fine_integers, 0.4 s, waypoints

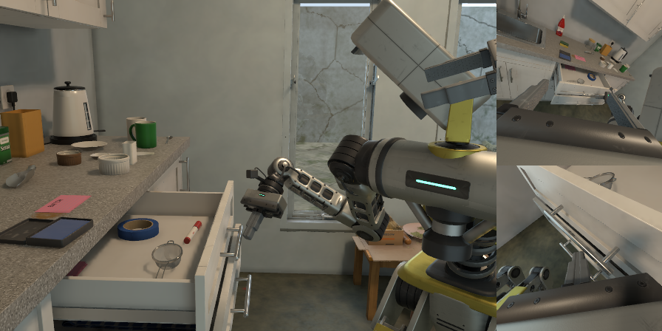R 158 -453 181, 72 16 -68, 21 -98 -1, 0. L 297 66 585, 34 -88 -32, -87 -42 24, 110. Camera 896 352 613, -66 -72 -22, -74 67 1
15797,-45286,18057,-27810,-2959,-12192,0,29658,6642,58547,18369,-9424,11075,11000

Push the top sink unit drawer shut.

21054,-50045,18079,-29083,640,-12135,14,29713,6581,58528,18377,-9426,11065,11000
